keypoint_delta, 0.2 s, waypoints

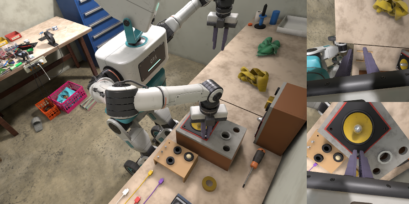R 134 714 469, 0 100 0, 100 0 -1, 8. L 267 556 888, 0 100 0, 89 0 -45, 31. Base. Camera 853, -9 72 69, 99 12 0

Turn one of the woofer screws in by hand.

R501499500510500509489500490 L500500500501500499501500500 B500500500
